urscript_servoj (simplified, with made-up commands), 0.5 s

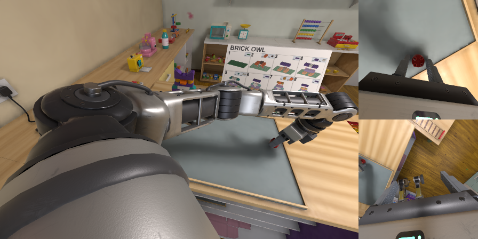R joints 132 32 -117 73 -57 98 -146, 496 -220 339, 0 0 -100, 0 -100 0, 110. L joints 70 14 -70 54 53 -101 128, 568 178 31, -2 28 -96, 100 5 -1, 44. Torso joints 337. Base. Head 60 43. Camera 82 72 455, 36 63 -68, 87 -50 0
right: servoj([2.2953, 0.5633, -2.0468, 1.2661, -0.9895, 1.7115, -2.5440])
right: rq_move(0)
left: servoj([1.2283, 0.2440, -1.2191, 0.9363, 0.9323, -1.7567, 2.2288])
left: rq_move(154)
set_torso([0.337])
set_base([0.000, 0.000, 0.0000])
set_head([1.0488, 0.7501])

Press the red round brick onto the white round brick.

left: servoj([1.2228, 0.2425, -1.2193, 0.9335, 0.9285, -1.7502, 2.2284])
left: rq_move(247)
set_base([0.000, 0.000, -0.0001])
